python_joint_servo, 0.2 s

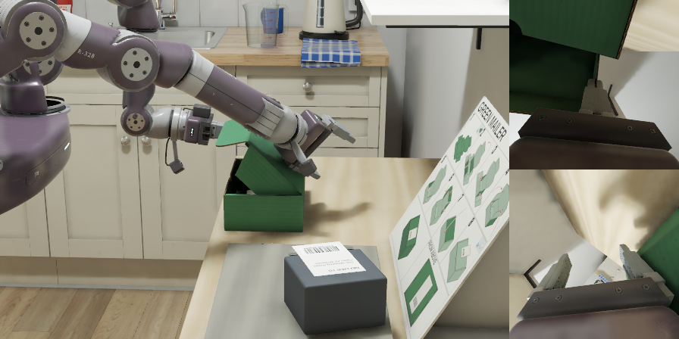R joints -32 52 48 22 -84 -15 15, 628 232 909, 56 65 -51, -67 0 -74, 89. L joints 31 12 76 96 -28 -86 0, 457 304 928, 99 4 -15, -5 100 -5, 2. Torso joints 686. Base. Camera 593 -1374 1380, -7 95 -30, 100 7 -1
right.servo_j([-0.556, 0.913, 0.846, 0.392, -1.471, -0.262, 0.267])
right.gripper.move(0.089)
left.servo_j([0.538, 0.210, 1.331, 1.684, -0.493, -1.495, 0.006])
left.gripper.move(0.002)
torso.move(0.686)
base.move(0.000, 0.000, 0.000)

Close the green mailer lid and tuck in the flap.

right.servo_j([-0.559, 0.914, 0.861, 0.377, -1.460, -0.258, 0.259])
right.gripper.move(0.090)
left.servo_j([0.536, 0.206, 1.320, 1.694, -0.492, -1.464, 0.014])
left.gripper.move(0.000)
